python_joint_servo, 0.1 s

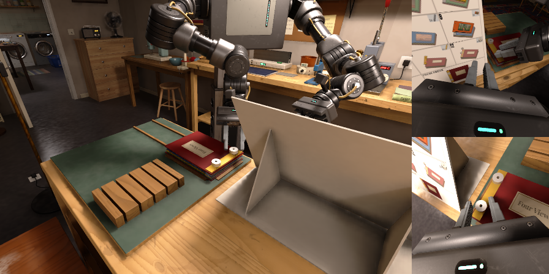R joints 80 22 -109 98 -68 -57 -1, 617 -201 69, 68 -18 -71, -25 -97 0, 37. L joints 56 5 -41 52 -59 -3 -162, 665 -67 135, 20 -86 -48, -98 -14 -15, 15. Torso joints 834. Base. Camera 1156 -391 413, -86 17 -48, 19 98 0
right.servo_j([1.392, 0.384, -1.908, 1.707, -1.182, -0.997, -0.017])
right.gripper.move(0.037)
left.servo_j([0.970, 0.086, -0.712, 0.914, -1.037, -0.061, -2.835])
left.gripper.move(0.015)
torso.move(0.834)
base.move(0.000, 0.000, 0.000)

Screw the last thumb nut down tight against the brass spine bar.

right.servo_j([1.392, 0.382, -1.891, 1.696, -1.203, -0.963, -0.001])
left.servo_j([0.971, 0.085, -0.712, 0.913, -1.037, -0.060, -2.836])
